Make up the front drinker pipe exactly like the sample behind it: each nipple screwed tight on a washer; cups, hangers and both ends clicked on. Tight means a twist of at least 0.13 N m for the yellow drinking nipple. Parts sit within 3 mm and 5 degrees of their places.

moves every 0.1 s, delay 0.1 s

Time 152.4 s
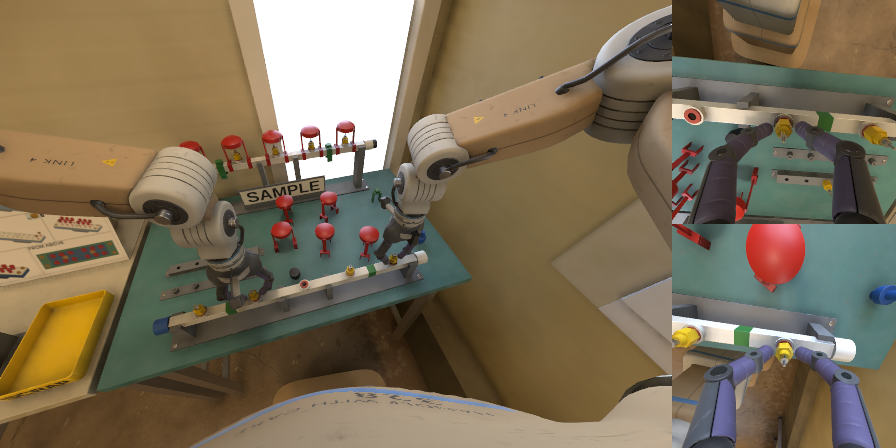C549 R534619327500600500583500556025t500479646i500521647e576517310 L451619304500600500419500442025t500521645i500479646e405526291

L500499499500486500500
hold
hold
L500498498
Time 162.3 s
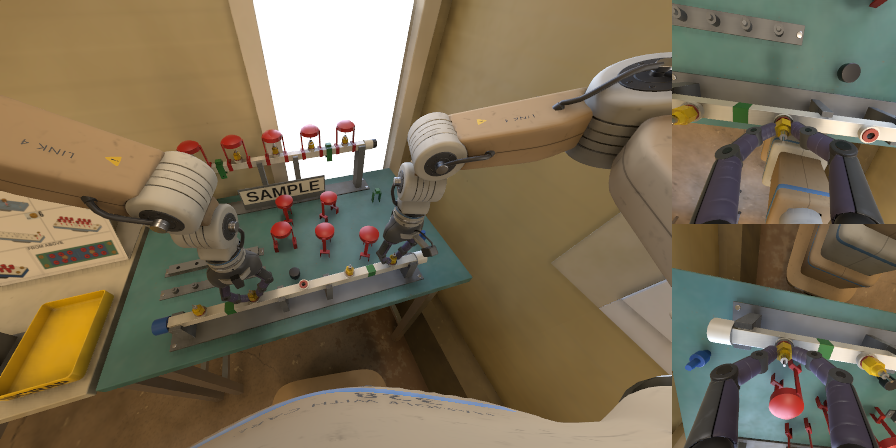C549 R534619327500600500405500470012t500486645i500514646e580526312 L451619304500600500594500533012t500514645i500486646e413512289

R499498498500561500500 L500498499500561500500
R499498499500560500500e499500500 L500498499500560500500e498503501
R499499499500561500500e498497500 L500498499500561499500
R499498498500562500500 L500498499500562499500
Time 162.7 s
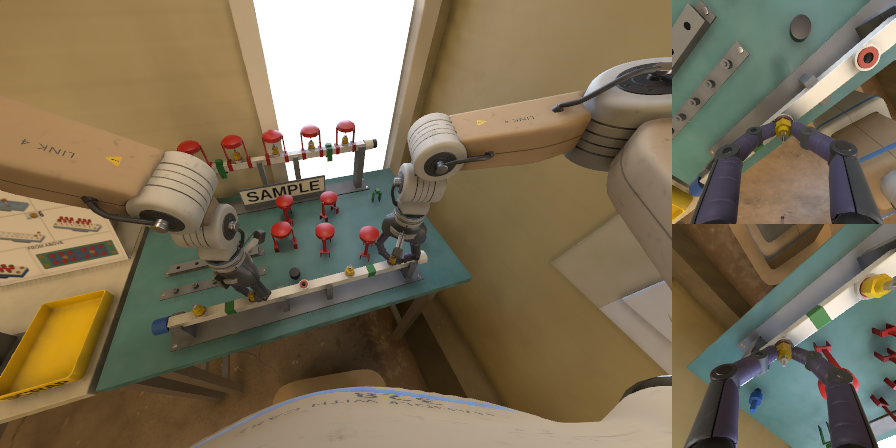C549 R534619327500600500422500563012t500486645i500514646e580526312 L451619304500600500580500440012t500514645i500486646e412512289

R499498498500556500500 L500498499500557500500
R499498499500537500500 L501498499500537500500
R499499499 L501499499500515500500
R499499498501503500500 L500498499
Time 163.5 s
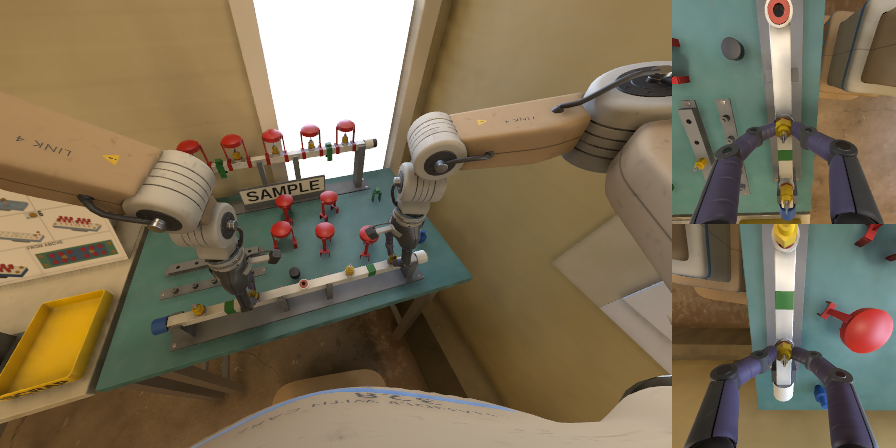C549 R534619327500600500477500597012t500486645i500514646e580527312 L451619304500600500527500404012t500514645i500486646e414510289

R499499499500498501500t500505498i500492497 Lt500495498i500509497
R499499498500496501500t500499500i500501500 L501498499500497499500t500501500i500499500
R500498498500491500500t500497500i500503500 L501498499500490500500t500503500i500497500
R500498499500472500500t500495500i500504500e496494500 L500498499500471500500t500504500i500495500
R500499499500452500500 L499499498500452500500
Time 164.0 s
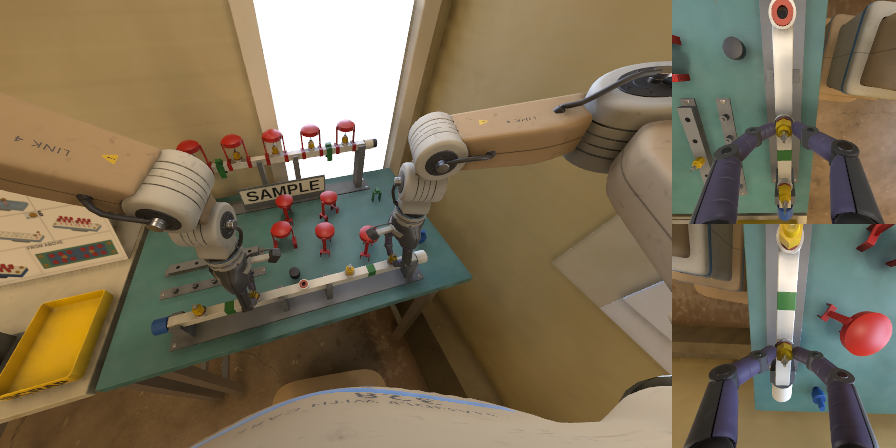C549 R534619327500600500471499596017t500484646i500517647e581527312 L451619304500600500532500405016t500517646i500484647e414510289

R500499499500441500500 L499500498500441500500
R500499499500439500500i500502500 L499500498500439500500t500502500i500498500e496510502
R500498499500439500500t500499500e494490499 L500499499500439500500
R500498499500438500500 L500498499501438500500
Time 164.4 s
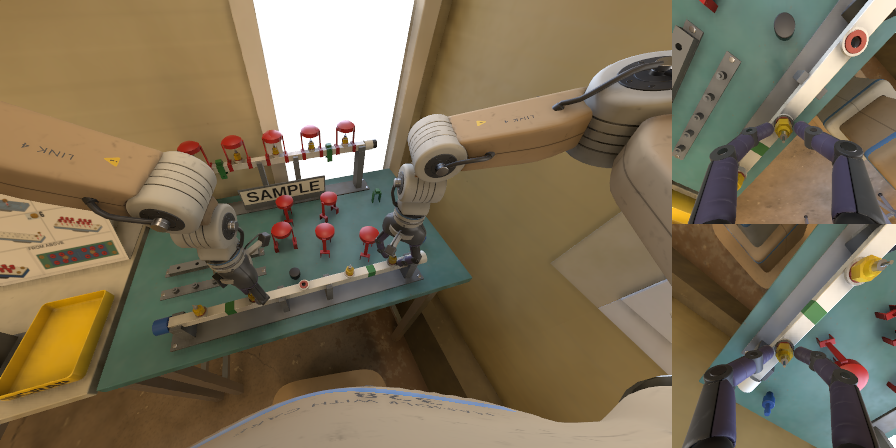C549 R534619327499600500408499540024t500480646i500520647e579524311 L451619304500600500593500463024t500520646i500480647e411515290

R500498499500439500500 L500498499500439500500t500501500
R500498499500440500500e493491499 L500499499500440500500
R500499498500438500500 L499499499500438500500
R500499498500439500500 L499499498500439501500
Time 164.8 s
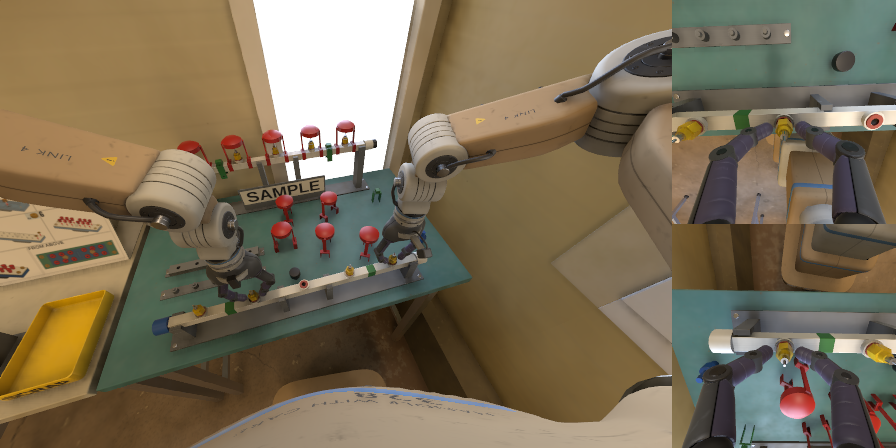C549 R534619327500600500406500465025t500479646i500521647e578521311 L451619304500600500593500537025t500521646i500479647e409518290

R500499498500440500500 L500499498500440500500e499507501
R500498499500439500500e496498500 L501499499500439500500
R500498499500439500500 L500499499500439500500
R500498499500439500500e499500500 L500499499500439500500
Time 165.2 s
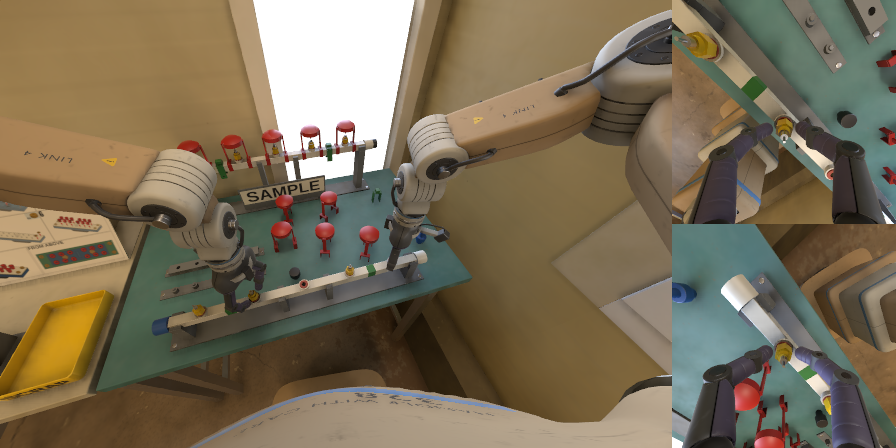C549 R534619327500600499478499403025t500479646i500521647e576518311 L451619304500600500519500598025t500522646i500479647e407522291

R500499499500439500500 L500499499500440500500
R500499499500440500500e499500500 L500499498500440500500
R500498499500440501500e500502501 L500498499500439500500
R500499498500440501500 L500499499500439500500e500503501
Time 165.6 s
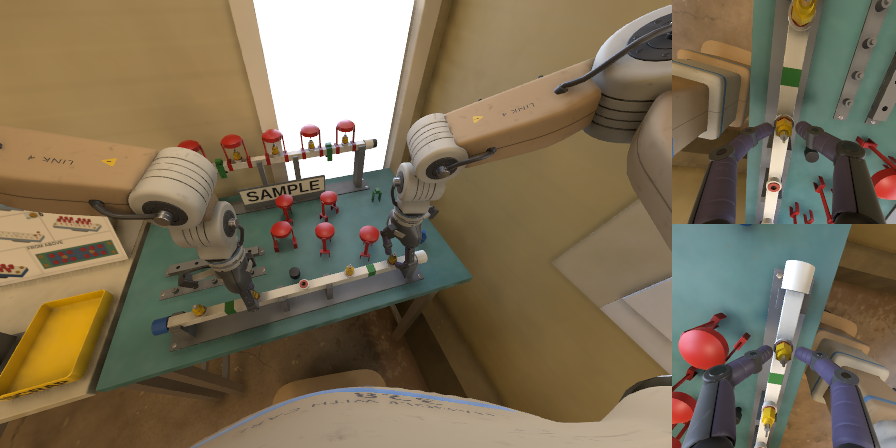C549 R534619327500600499560499420025t500479646i500521647e576517311 L451619304500600500438500579025t500522646i500479647e405525291

R500499499501438500500e499501501 L500499499500438500500e501498499
R500499499501438500500 L500499498500439500500
R500498499500440500500e500502500 L500498498500440500500e499502500
R500498499500440500500 L500498499500440500500e500498500
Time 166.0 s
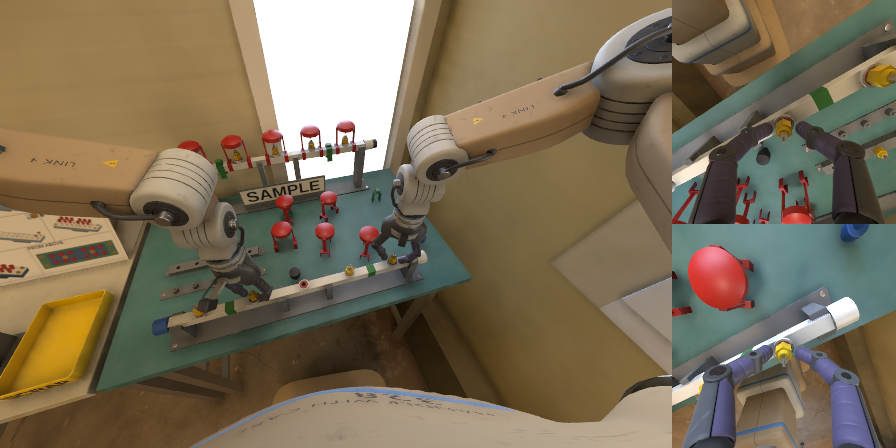C549 R534619327500600500600500494025t500479646i500521647e576517310 L451619304500600500400500503025t500522646i500479647e405526291

R500499498500439500500e499502501 L499499499500438500500
R500499499500443500500 L500499499500443500500
R500499499500463500500e500503501 L500499499500463500500
R500498499500485500500 L500499499500485500500
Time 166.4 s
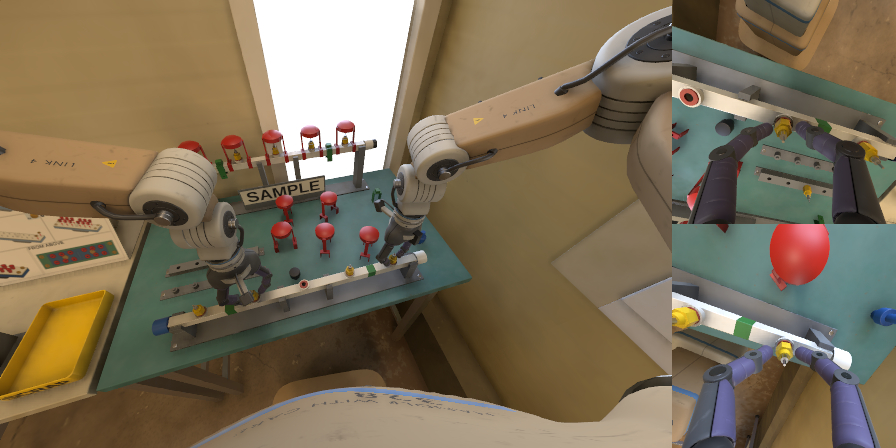C549 R534619327500600500572500569025t500479646i500521647e575517310 L451619304500600500430500429025t500522646i500479647e405527291

hold
R500498499500500500500
hold
Rt500504500i500495500 Lt500495500i500505500
hold
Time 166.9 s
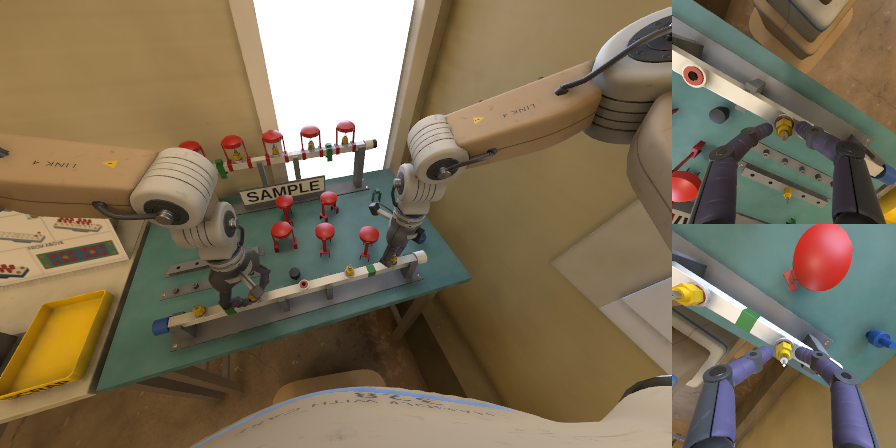C549 R534619327500600500568500573024t500480646i500520647e576517310 L451619304500600500434500425024t500521646i500480647e405527291

R500499498500501500500t500504500i500495500 L500499499500501500500t500495500i500505500
R500499498500504500500t500504500i500495500 L500499498500504500500t500495500i500505500
R500499499500511500500t500504500i500499500 L500499498500511500500t500500501i500505500
R500499499500529500500t500499500i500498499 L500499499500529500500t500497499i500506498
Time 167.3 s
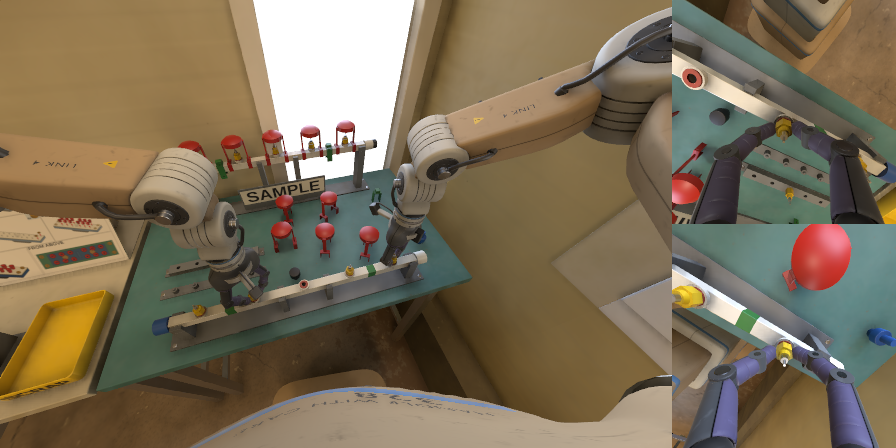C549 R534619327500600500571500570016t500484646i500516647e576517310 L451619304500600500431500428015t500516646i500484647e405527291

R500499499500548500500t500507497i500487495 L500499499500548500500t500489495i500518492e503492500
R500499499500559500500t500515493i500476489 L499499499500559500500t500480490i500527485
R500499499501560500500t500521490i500469484 L500498499500560500500t500479489i500530483
R500499498501561500500 L500498498500561500500t500479490i500530484e503490499
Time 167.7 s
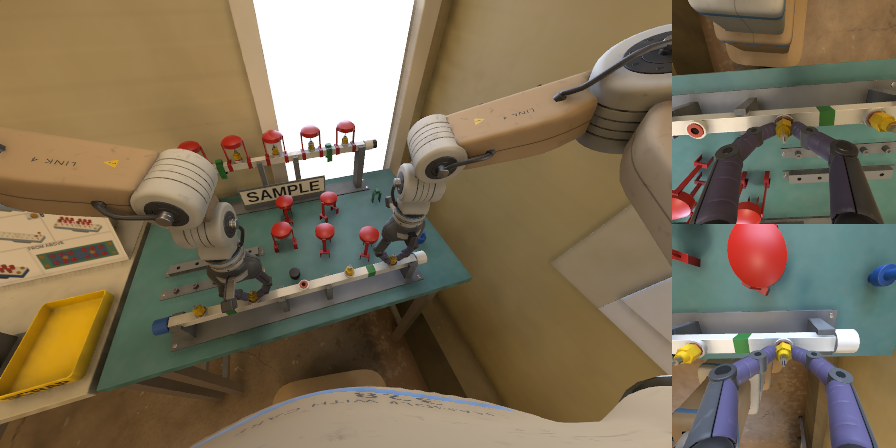C549 R534619327500600500600500499012t500485645i500514646e578521311 L451620304500600499400500498012t500515645i500486646e406524291

R500498498500561500500t500521490 L500498498500561500500
R500498498500561500500 L500498499500560500500
R500499499500560499500e499507502 L500498499500560500500
R500499499500560500500 L500498499500560500500
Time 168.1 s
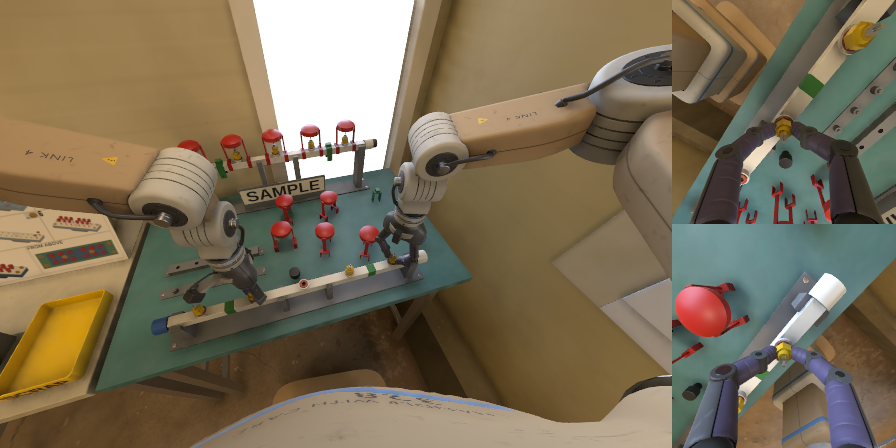C549 R534619327500600500563500423012t500485645i500514646e580525312 L451619304500600499434500575012t500514645i500486646e408520291

R499498499500561500500e500505501 L499498499500561500500e506490499
R500499498500562500500e498500500 L500498499500561500500
R500498499500561500500 L500498498500561500500
R500498499500560500500e498499500 L500498498500560500500
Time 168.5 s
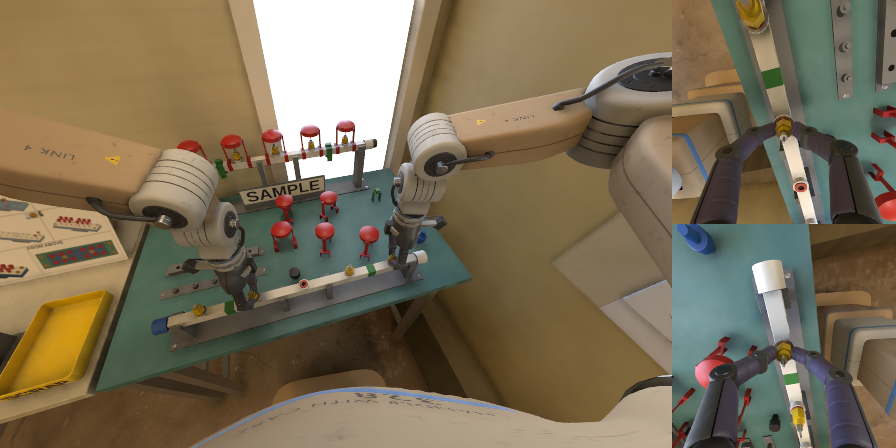C549 R534619327500600500481500402012t500485645i500514646e580526312 L451619304499600500515501599012t500514645i500486646e410516290

R500499499500560500500 L500499499500560499500
R500498499500561500500e499502501 L499498499500561499500e506489498
R500499498500561500500e498498500 L499498499501561500500
R500498499500561500500 L500498499501561500500e503497500
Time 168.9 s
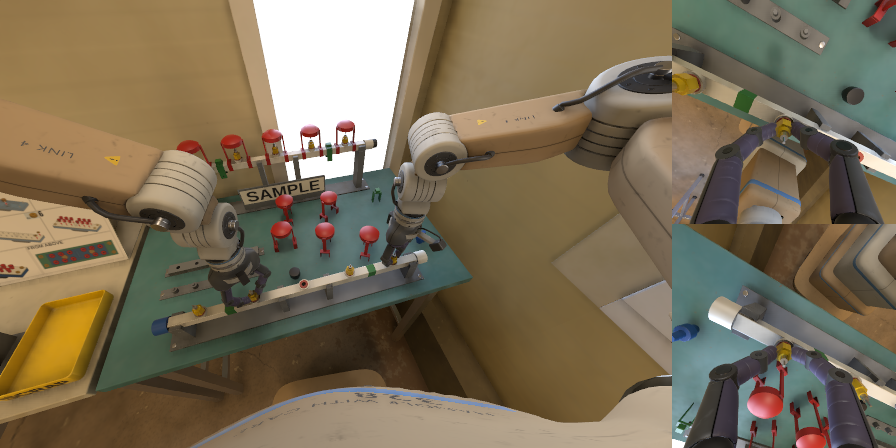C549 R534619327500600500413500451012t500485645i500514646e580526312 L451619304500600500586500552012t500514645i500486646e413512289

R500499499500560500500 L500499498500560500500
R500499499500560500500e498500500 L499498499500560500500
R500499499500561500500 L499498499500561500500e498503500
R500498498500560500500e498498500 L500498498500560500500
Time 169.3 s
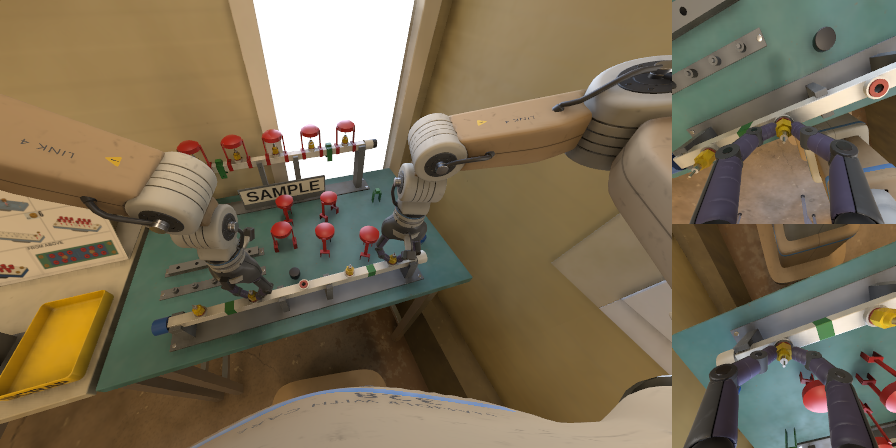C549 R534619327500600500406500535012t500485645i500514646e580526312 L451619304500600500595500468012t500514645i500486646e413512289

R500498498500560500500 L500499498500559500500
R500498499500561500500e500505501 L500498499500560500500
R500499499500557500500 L500498499500557500500
R500499499500537500500 L500498499500537500500
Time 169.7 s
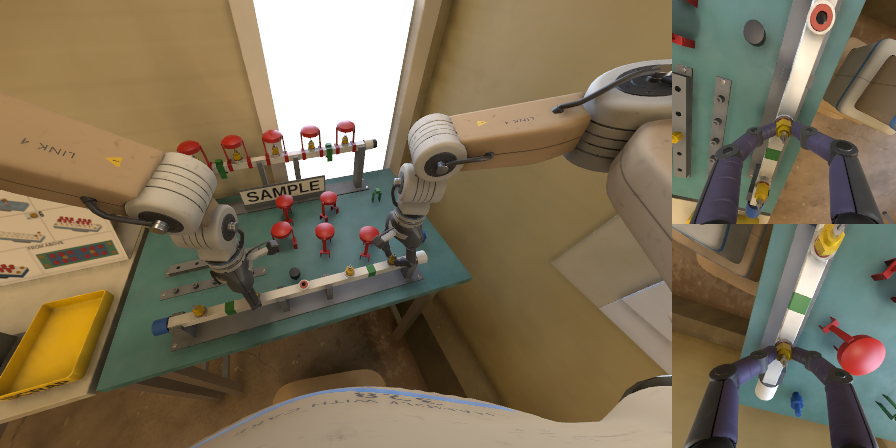C549 R534619327500600500455500590012t500485645i500514646e581527312 L451620304500600500548500413012t500514645i500486646e414511289

R500499498500515500500 L499499499500515500500
hold
hold
Rt500515493i500477489 Lt500484493i500523489
R500498499500499500500t500505498i500492497 L500498498500499500500t500495498i500508497
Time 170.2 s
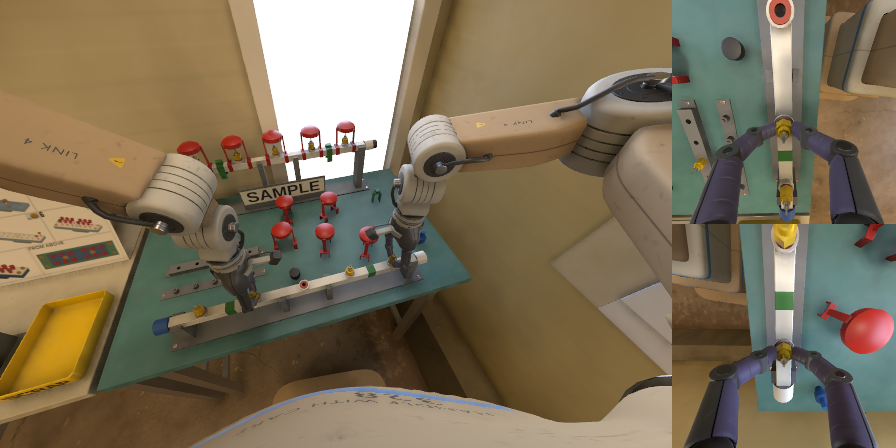C549 R534620327500600500477500597012t500485645i500514646e581529312 L451620304500600500527500404012t500515645i500486646e415510289

R500498499500497500500t500499500i500501500 L500498498500497500500t500501500i500499500
R500498499500491500500t500497500i500503500 L499498499500491500500t500503500i500497500
R500498498500472500500t500496500i500504500 L499498499500472500500t500505500i500496500
R500499498500452500500e495490499 L500498499500452500500
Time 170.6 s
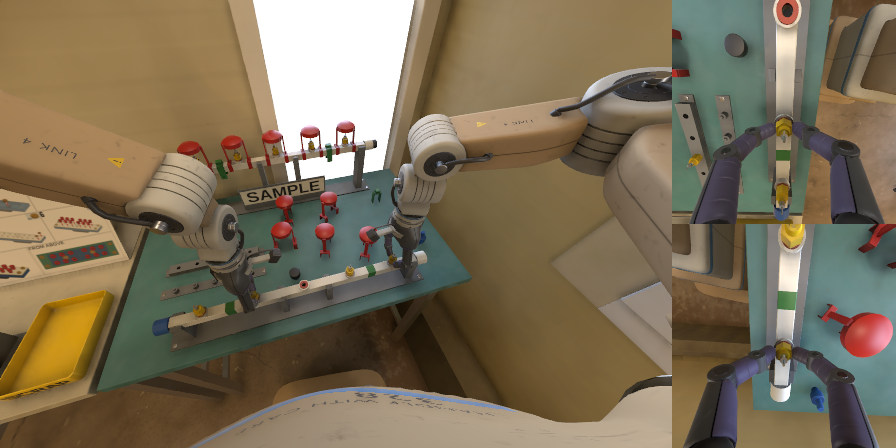C549 R534620327500600500467500594017t500482645i500516646e581529312 L451620304500600500537500407017t500517646i500484646e415510289

R499499499500441500500t500499500i500503500 L500499499500441500500t500502500i500497500
R499498499500439500500t500499500 L499499498500439500500t500501500i500498500
R499498499500438500500i500502500 L500499499501438500500i500498500e495509503
R500499498500440500500t500499500 L500499498500440500500t500501500
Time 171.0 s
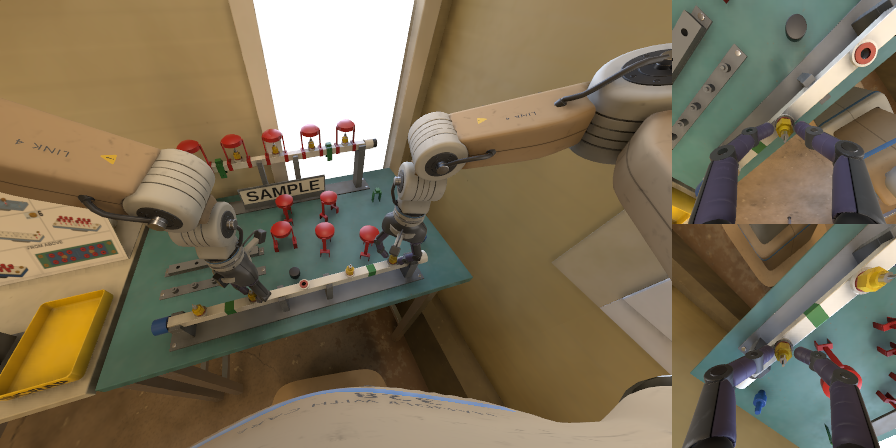C549 R534619327500600500404500529023t500480646i500520646e579523312 L451619304500600500597500475024t500521646i500480646e411514290

R500499499500440500500t500499500 L500499499500440500500
R500499499500439500500 L500499499500439500500
R500498499500440500500e494490498 L500499499500440500500e498506501
R500498498500439500500 L500499498500439500500
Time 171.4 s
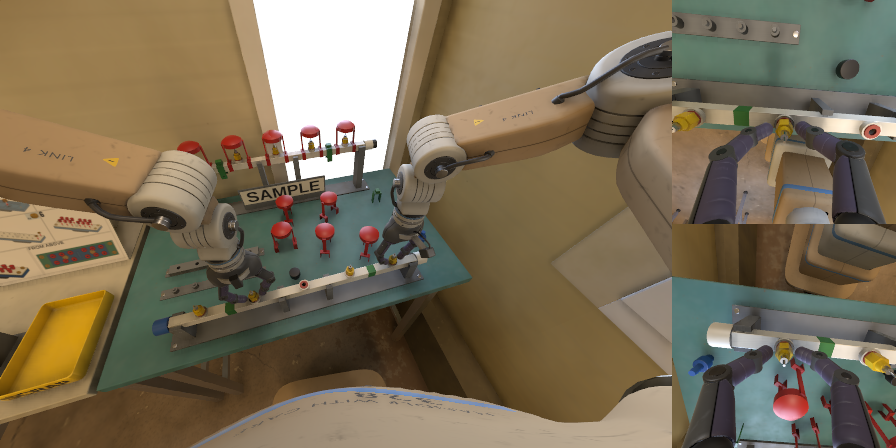C549 R534619327500600500416500446025t500479646i500521646e577520311 L451619304500600500582500558025t500521646i500479647e409518290

R500498498500439500500 L500499499500439501500
R500498499500439500500 L500499499500438501500
R500499499500440500500e497498500 L500499499500440500500
R500499499500439500500 L500498499500439500500
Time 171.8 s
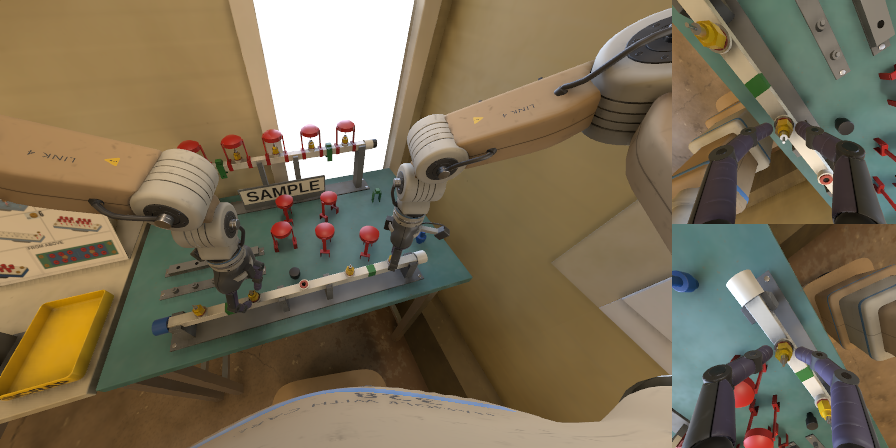C549 R534619327500600500487500401025t500479646i500521646e576517311 L451619304500600500508500600025t500521646i500479647e407521291

R500499499500439500500e499502501 L500499499500439500500
R500498499500438500500 L500499499500439500500
R500499499500440500500e500503501 L500499498500440500500
R500499498500440500500 L500499498500440500500
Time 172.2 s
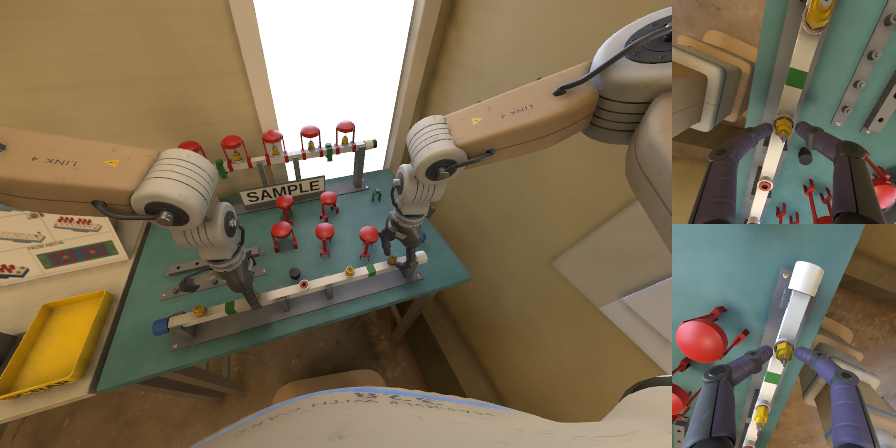C549 R534619327500600500560500420025t500479646i500521646e575517311 L451619304500600499437500578025t500521646i500479647e406525291

R500499499500440500500e500502500 L500499499500440500500e500502501
R500498499500438500500 L500499499500438500500e503497500
R500498499500439500500e500500500 L500498499500439500500
R500498498500440500500e501503501 L500498499500440500500e499502500
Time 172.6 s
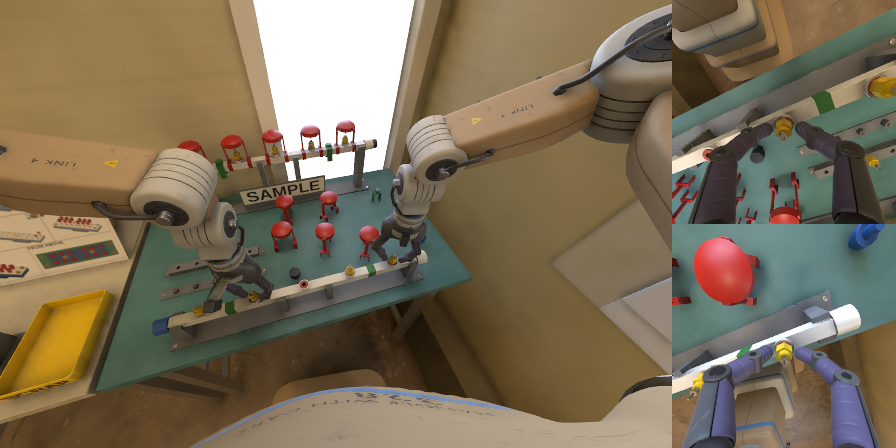C549 R534619327501600500600499495025t500479646i500521646e575517310 L451619304500600500400500501025t500521646i500479647e405526291

R500499498500440500500 L499499499500440500500e501499500
R500499499500443500500e500503501 L500499499500443500500
R500499499500463500500 L500499498500463500500
hold
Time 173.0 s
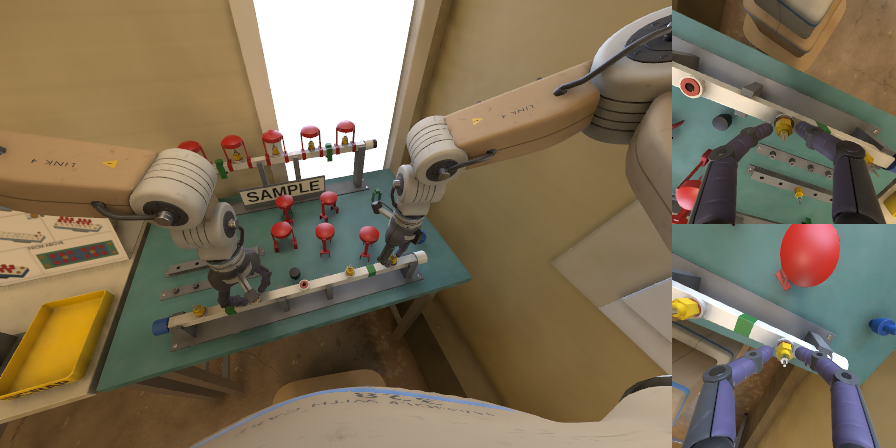C549 R534619327500600500570500571025t500479646i500521646e576518311 L451619304500600500433500426025t500521646i500479647e405526291

hold
L500499499500500500500
Rt500504500i500495500 Lt500496500i500505500
hold
R500498499500501500500 L500498498500501500500t500496500i500505500
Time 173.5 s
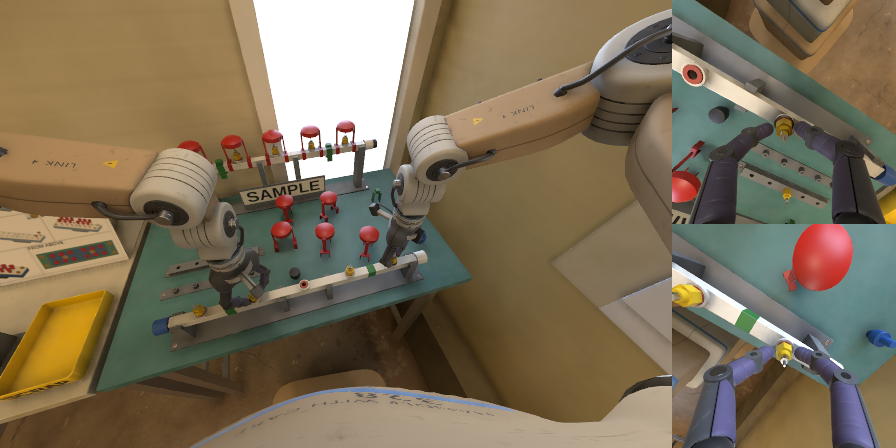C549 R534619327500600500569500572021t500481646i500519646e576518311 L451620304500600500434500424021t500519646i500481647e405526291

R500498499500504500500t500504500i500495500 L500498498500504500500t500496500i500505500
R500499499500510500500i500495500 L500499499500511500500t500496500i500505500
R500499499500528500500t500499500i500499499 L500499499500528500500t500501500i500501499
R500499499500546500500t500507497i500488495 L500499499500545500500t500493497i500512495e503492500
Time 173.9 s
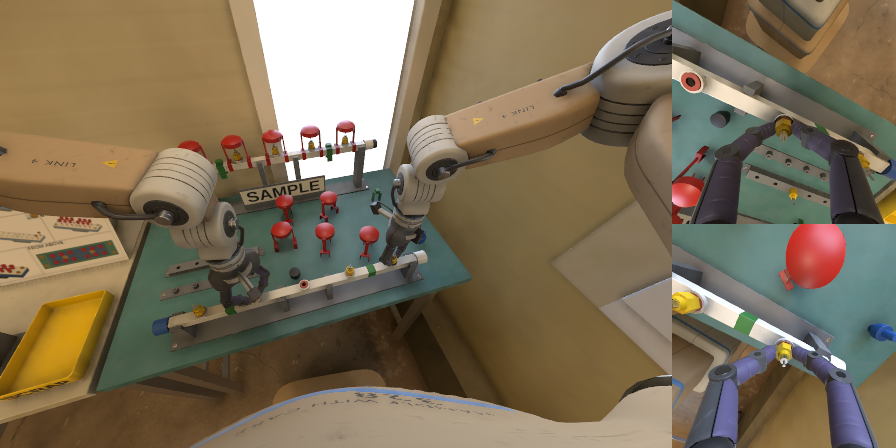C549 R534619327500600500582500558016t500483646i500516647e576519311 L451619304500600499421500439015t500516646i500484647e405526291

R500499498500555500500t500515493i500477488 L500499499500554500500t500485493i500523488
R500499498500558500500t500521490i500470484 L500499499500556500500t500479490i500531484
R500498498500559500500 L500498499500556500500
R500498499501558500500 L499498498500556500500i500529485e503490499
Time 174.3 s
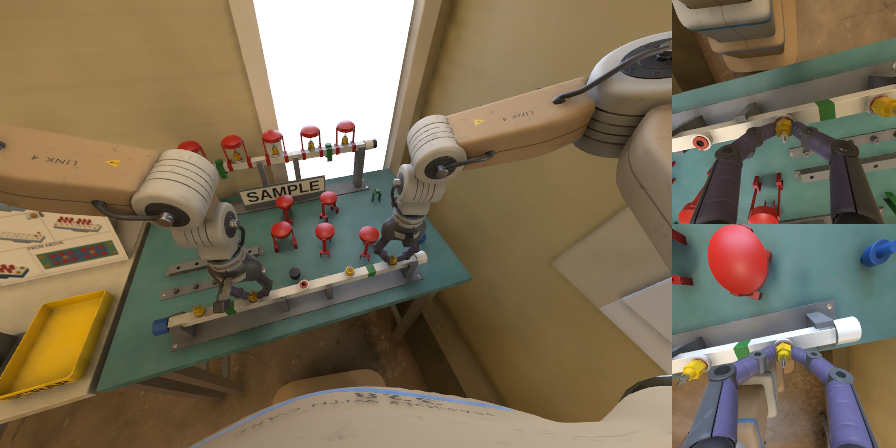C549 R534620327500600500598500480012t500485645i500514646e579523311 L451620304500600499401500513012t500515645i500486646e407523291

R500498499501557500500 L499498498500556500500
R500499498500557500500e500507501 L499498499500556500500
R500499498500559500500 L500499499500557500500
R499498499500558499500 L500498499500557500500
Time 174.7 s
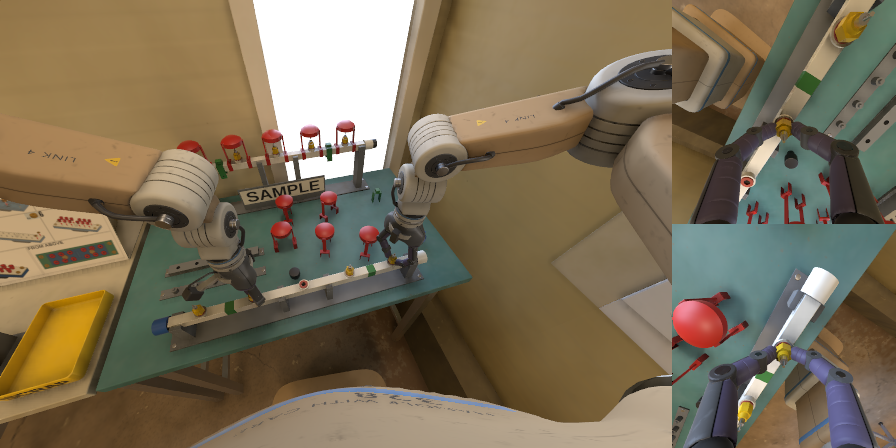C549 R534619327500600500561500420012t500485645i500514646e580525312 L451619304500600499433500574012t500515645i500486646e408520291

R500498499500558500500e497501501 L499498498500557500500e506491499
R500498499500559500500 L499498498500557499500
R500498499500558500500e498499500 L500498499500556499500
R500499499500558500500e498499500 L500499499501557500500
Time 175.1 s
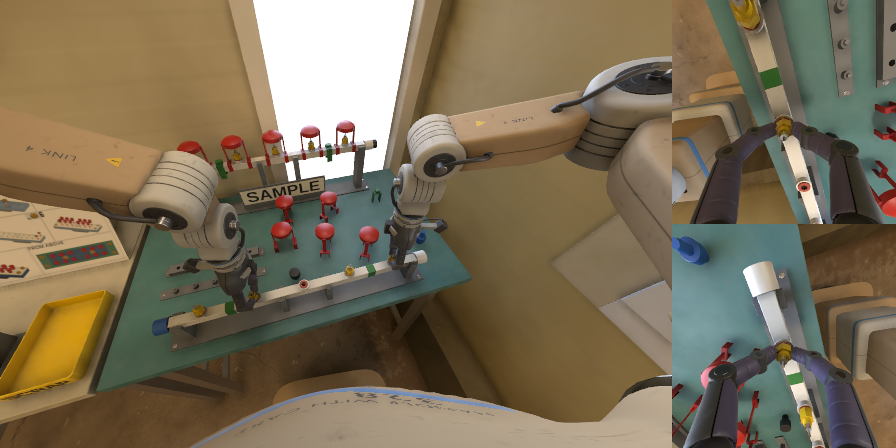C549 R534619327500600500472500404012t500485645i500514646e580527312 L451620304500600499517501599012t500515645i500486646e410516290

R500499499500559500500 L500498499501558500500
R500498498500558500500e499502501 L499498498500557500500e508489498
R500498499500549500500e497498500 L499498499500557500500e504495499
R500498499500538500500 L500498499500556500500
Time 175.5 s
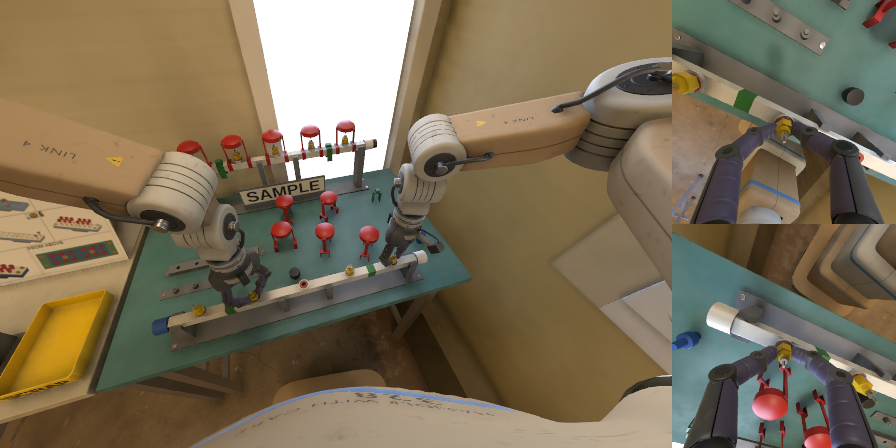C549 R534619327500600500413500451012t500485645i500514646e580526312 L451620304500600500583500556012t500515645i500486646e413512290

R500499499500534500500 L500499499500557500500
R500499499500533500500 L500498499500555500500e497504501
R500498499500533500500e497496500 L500498498500547500500
R500498498500533500500 L499499498500538499500
